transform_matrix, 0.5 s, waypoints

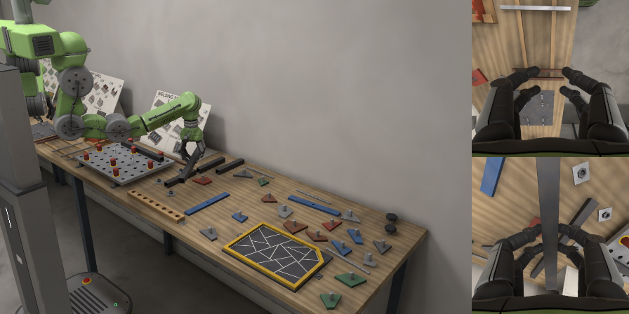R 472 -364 126, 0 -1 -100, -53 85 -1, 19, tips 19 -17 145, 18 17 145, -18 17 145, -18 -18 145. L 275 549 156, 0 0 -100, -100 3 0, 34, tips 19 25 146, 18 -25 147, -18 -25 147, -18 25 147. Base. Camera -648 -1572 873, 69 59 -41, 65 -76 0
right matrix: -0.847 -0.532 0.003 0.472 -0.532 0.847 -0.006 -0.364 0.000 -0.006 -1.000 0.126; gripper: 0.019; thumb: 0.019 -0.017 0.145; index: 0.018 0.017 0.145; middle: -0.018 0.017 0.145; ring: -0.018 -0.018 0.145
left matrix: -0.032 -0.999 0.000 0.275 -0.999 0.032 0.002 0.549 -0.002 0.000 -1.000 0.156; gripper: 0.034; thumb: 0.019 0.025 0.146; index: 0.018 -0.025 0.147; middle: -0.018 -0.025 0.147; ring: -0.018 0.025 0.147
base: 0.000 0.000 0.000

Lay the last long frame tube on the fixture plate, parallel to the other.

right matrix: -0.594 -0.804 -0.002 0.446 -0.804 0.594 -0.005 -0.186 0.005 -0.002 -1.000 0.125; gripper: 0.004; thumb: 0.019 0.006 0.134; index: 0.018 -0.016 0.127; middle: -0.018 -0.016 0.126; ring: -0.018 0.016 0.127
left matrix: -0.032 -0.999 0.000 0.275 -0.999 0.032 0.000 0.550 0.000 0.000 -1.000 0.155; thumb: 0.019 0.026 0.146; index: 0.018 -0.026 0.146; middle: -0.018 -0.025 0.146; ring: -0.018 0.024 0.147
